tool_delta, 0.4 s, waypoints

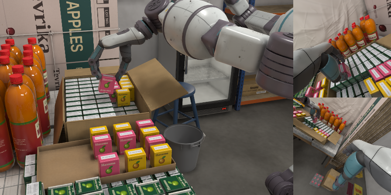R 170 195 1429, 0 100 0, -96 0 -26, 119, tips 21 -14 152, 30 130 154, 6 130 155. L -125 334 927, -26 96 -6, 93 27 26, 42, tips 21 -24 154, 34 -86 155, 9 -87 154. Base. Camera 622, 0 41 91, 100 0 0

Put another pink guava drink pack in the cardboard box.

R500499500500500500500t500500500 L562524500508500502485t501490499i499505499m500504499 B500500500
